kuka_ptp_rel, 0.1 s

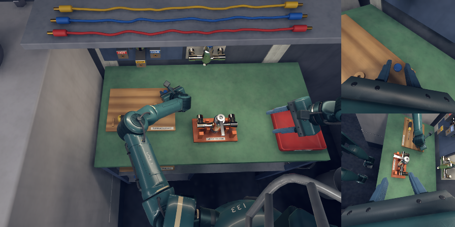R joints 100 43 -71 107 -66 78 -56, 417 -57 324, 5 56 -83, 80 47 37, 56. L joints 92 38 -125 81 -138 64 113, 626 364 32, 56 51 -66, 68 -74 0, 36. Torso joints 419. Base. Camera 88 240 994, 40 7 -91, 19 -98 1

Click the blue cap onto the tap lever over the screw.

L: GRIP(0.0)
